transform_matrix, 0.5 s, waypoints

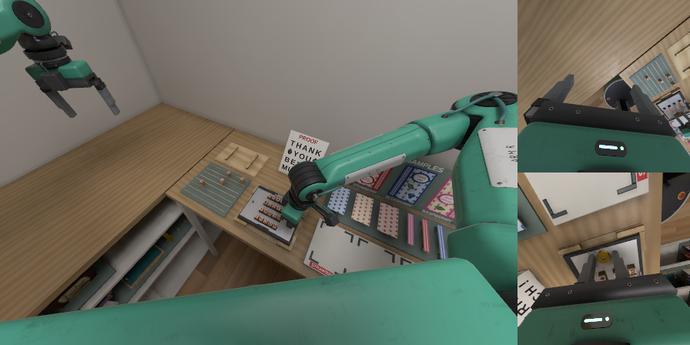R 364 -148 38, 1 0 -100, -73 69 0, 32. L 644 413 298, 0 0 -100, 0 -100 0, 110. Camera 133 -8 562, 65 -8 -76, -12 -99 0
right matrix: -0.686 -0.728 0.006 0.364 -0.728 0.686 0.000 -0.148 -0.004 -0.004 -1.000 0.038; gripper: 0.032
left matrix: 1.000 0.001 -0.002 0.644 0.001 -1.000 -0.002 0.413 -0.002 0.002 -1.000 0.298; gripper: 0.110

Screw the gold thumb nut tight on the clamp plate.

right matrix: -0.843 -0.539 0.003 0.364 -0.539 0.843 -0.002 -0.147 -0.002 -0.004 -1.000 0.038; gripper: 0.000
left matrix: 1.000 0.000 -0.001 0.644 0.000 -1.000 -0.001 0.412 -0.001 0.001 -1.000 0.298
